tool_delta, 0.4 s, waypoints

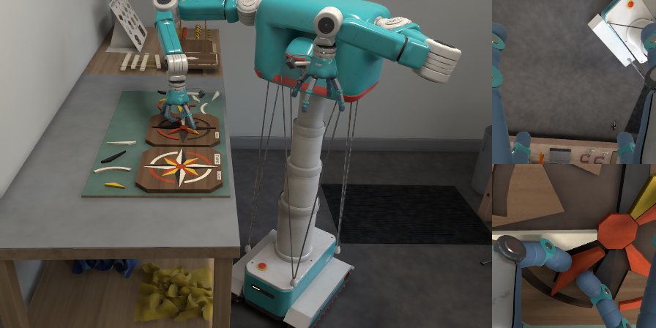R -211 757 1608, 0 100 0, -66 0 -75, 12, tips 0 -12 111, 85 0 117, 0 13 111, -85 0 116. L 225 501 1238, 0 100 0, -82 0 57, 126, tips 0 73 123, 73 0 123, 0 -73 123, -73 0 123. Base. Camera 793, 3 50 87, 100 -5 0

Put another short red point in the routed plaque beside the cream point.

R500500506500500500488t500503498i500500500m500495497r500500500 L500500500 B500500500
